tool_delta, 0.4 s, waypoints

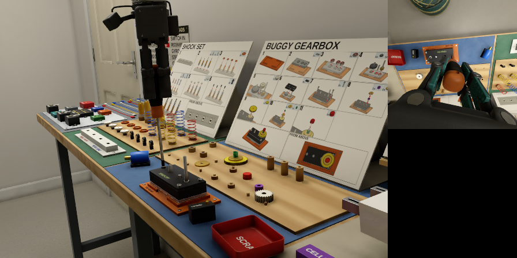R -77 95 745, 0 100 0, -15 0 99, 30. Camera 291, -1 24 97, 100 6 0

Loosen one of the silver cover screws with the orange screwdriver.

R500500502500500403491
